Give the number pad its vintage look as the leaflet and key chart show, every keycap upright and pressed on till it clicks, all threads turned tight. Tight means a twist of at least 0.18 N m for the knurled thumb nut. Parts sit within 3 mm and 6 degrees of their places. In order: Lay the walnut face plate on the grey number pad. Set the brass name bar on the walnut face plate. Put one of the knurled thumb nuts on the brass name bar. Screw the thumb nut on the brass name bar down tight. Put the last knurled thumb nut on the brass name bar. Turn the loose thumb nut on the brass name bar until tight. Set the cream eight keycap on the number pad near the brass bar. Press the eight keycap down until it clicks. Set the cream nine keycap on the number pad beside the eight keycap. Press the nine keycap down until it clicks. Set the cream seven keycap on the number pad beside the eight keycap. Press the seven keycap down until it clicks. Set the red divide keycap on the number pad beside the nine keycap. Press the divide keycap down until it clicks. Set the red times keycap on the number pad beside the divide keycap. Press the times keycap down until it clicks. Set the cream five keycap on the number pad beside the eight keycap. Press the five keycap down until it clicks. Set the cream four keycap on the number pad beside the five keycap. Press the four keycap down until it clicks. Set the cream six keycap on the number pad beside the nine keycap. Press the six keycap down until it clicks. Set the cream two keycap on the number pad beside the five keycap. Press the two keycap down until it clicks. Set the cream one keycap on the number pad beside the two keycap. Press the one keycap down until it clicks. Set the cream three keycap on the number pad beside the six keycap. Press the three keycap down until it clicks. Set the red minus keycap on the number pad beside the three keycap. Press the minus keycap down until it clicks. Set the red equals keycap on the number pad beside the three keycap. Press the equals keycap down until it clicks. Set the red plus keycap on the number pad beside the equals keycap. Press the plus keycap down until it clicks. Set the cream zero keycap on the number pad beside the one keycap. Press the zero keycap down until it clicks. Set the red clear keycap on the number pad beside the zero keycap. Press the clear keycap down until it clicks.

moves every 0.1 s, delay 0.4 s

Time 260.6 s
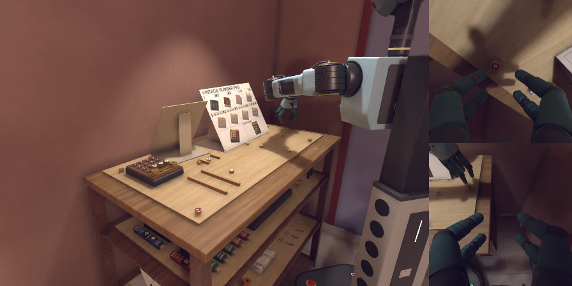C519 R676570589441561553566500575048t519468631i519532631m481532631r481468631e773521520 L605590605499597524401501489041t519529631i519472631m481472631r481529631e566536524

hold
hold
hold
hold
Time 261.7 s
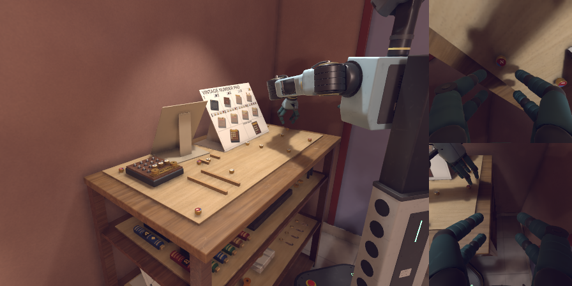C519 R676570589440561553566500575048t519468631i519532631m481532631r481468631e773521520 L607591607498597525400500492041t519529631i519472631m481472631r481529631e570536526

L499508498501502500500i500505500m500505500r500495500
L500518497t500496500
L500523498501503500500t500496500i500505500m500505500r500495500
L500523498t500496500i500505500m500505500r500496500
L499516499500501500500t500496500r500496500
L499509498t500496500i500505500m500505500r500496500
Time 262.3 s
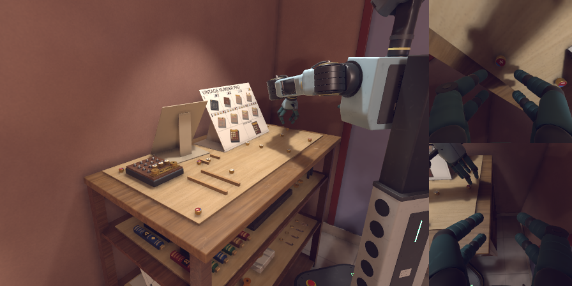C519 R676570589440561553566500575048t519468631i519532631m481532631r481468631e773521520 L607591607498597525400500492036t519526631i519474631m481474631r481526631e570536526

Lt500496500i500504500m500505500r500496500
Lt500496500i500504500r500496500
Lt500496500i500504500m500505500r500496500
Lt500496500i500504500m500504500r500496500
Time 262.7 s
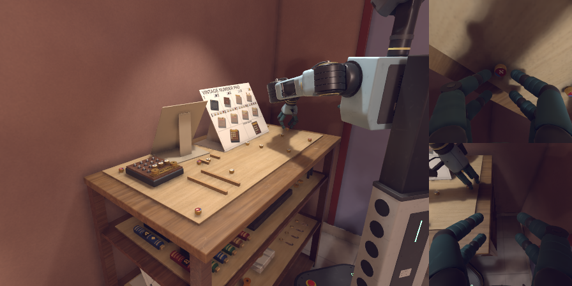C519 R676570589441561553566500575048t519468631i519532631m481532631r481468631e773521520 L607598607499597525400500494026t519522631i519479631m481479631r481521631e571539526

Lt500498500i500502500m500504500r500496500
Lt500501500i500499500m500505500r500496500
Lr500496500
Lm500505500r500496500
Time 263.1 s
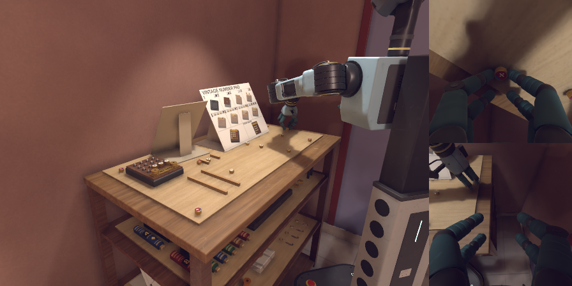C519 R676570589440561553566500575048t519468631i519532631m481532631r481468631e773521520 L607599607499597525400500494018t519518631i519483631m481484631r481518631e571539526

Lm500505500r500501500
hold
Li500501500m500501500r500499500
Lt500495498i500509497m500506497r500491497
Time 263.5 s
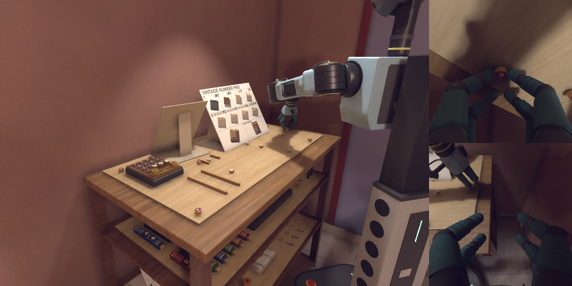C519 R676570589440561553566500575048t519468631i519532631m481532631r481468631e773521520 L607599607499597525400500494018t519517631i519483631m481489631r481513631e571539526

Lt500497500i500504500m500503500r500497500
Lt500501500i500500501r500496500
Li500499500m500501501
Lr500496500
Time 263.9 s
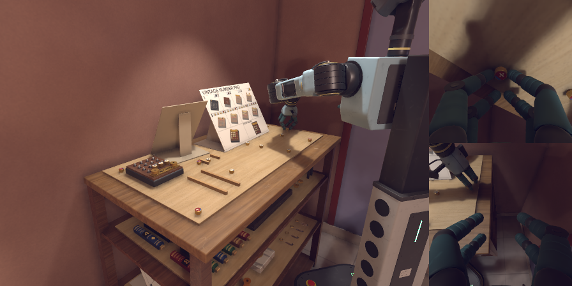C519 R676570589440561553566500575048t519468631i519532631m481532631r481468631e773521520 L607599607499597525400500494018t519518631i519483631m481493631r481512631e571539526

Lr500495500
Lt500497499i500506498m500505497r500496498
Lt500492498i500513496m500513494r500489495
Lt500488496i500520492m500519489r500483490
L500498499t500488495i500519492m500520489r500482490
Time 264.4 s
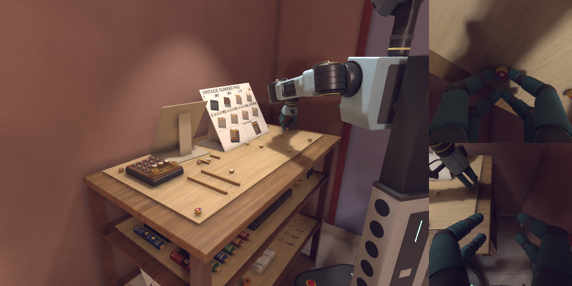C519 R676570589440561553566500575048t519468631i519532631m481532631r481468631e773521520 L607599607499597525400500494018t519518631i519484631m481494632r481508631e571539526

L500496499t500488495r500482490
L498491496
L496482491
L490475480499500500500
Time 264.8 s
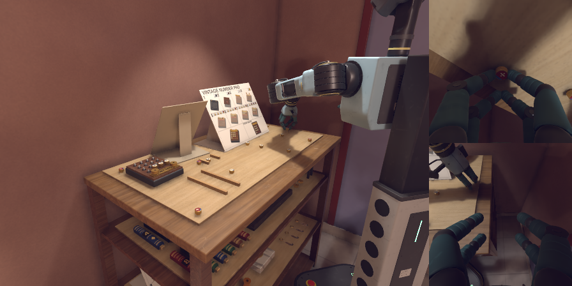C519 R676570589440561553566500575048t519468631i519532631m481532631r481468631e773521520 L607599607499597525400500494013t519516630i519487630m481496631r481507631e571539526

L483470465498500500500
L475470452497500500500
L470473442497500500500
L467476437496500500500
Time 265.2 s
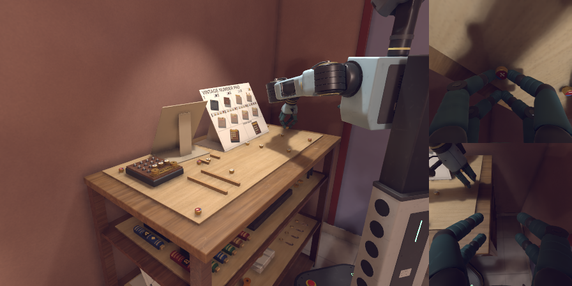C519 R676570589440561553566500575048t519468631i519532631m481532631r481468631e773521520 L606596606499597525400500495013t519516630i519487631m481496631r481507631e570538525

L467479435496500500500
L467479435495500500500e457488456
L468480435495500500500
L468479436495500500500
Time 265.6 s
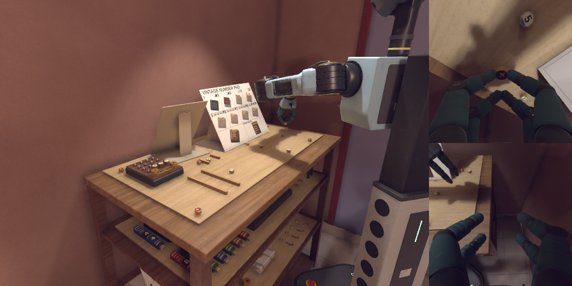C519 R676570589440561553566500575048t519468631i519532631m481532631r481468631e773521520 L600588594499597524400500494013t519516630i519487631m481496631r481507631e556536518

L469480437
L471482443496500500500
L477486453
L484490467497500500500
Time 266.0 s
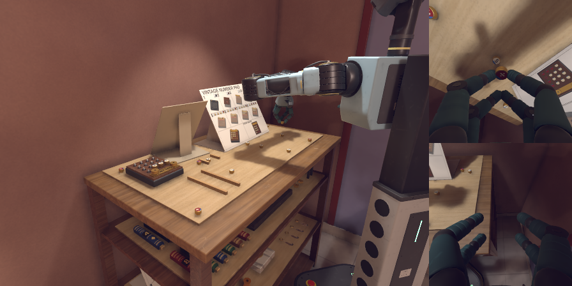C519 R676570589440561553566500575048t519468631i519532631m481532631r481468631e773521520 L588580570499598520400500494013t519516630i519487631m481496631r481507631e540533504

L491494481
hold
hold
hold
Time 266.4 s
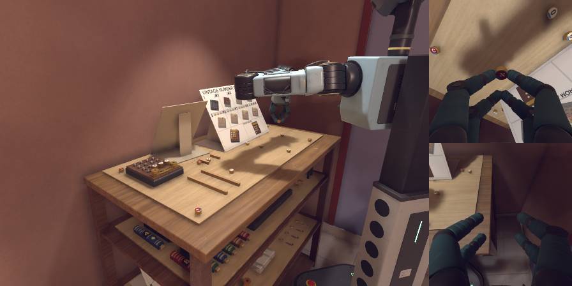C519 R676570588440561553566500575048t519468631i519532631m481532631r481468631e773521520 L579575553499599517400500495013t519516630i519487631m481496631r481507631e531529487

hold
hold
hold
hold
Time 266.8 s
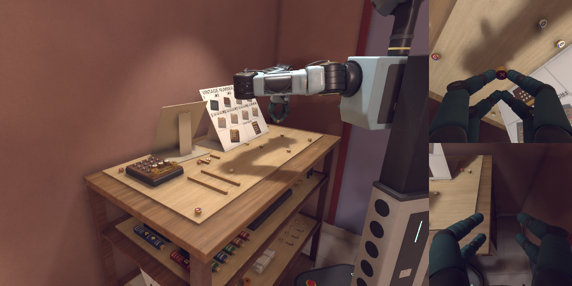C519 R676570589441561553566500575048t519468631i519532631m481532631r481468631e773521520 L577574550499599515400500495013t519516630i519487631m481496631r481507631e530528483

L501500499
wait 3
B500500501
B498504509
B494510526
B489516544
B486519554
B486520554
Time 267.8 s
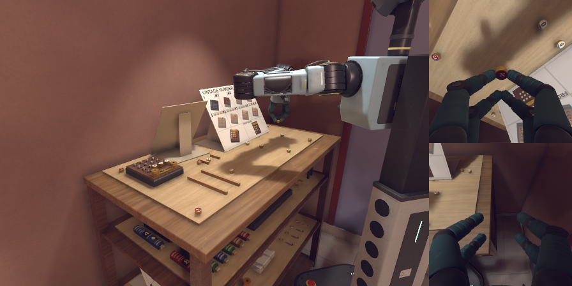C519 R676570589440561553566500575048t519468631i519532631m481532631r481468631e773521520 L577574549499599515400500494013t519516630i519487631m481496631r481507631e530528483

B488517545
B493510529
Lt499489496i500519491
hold
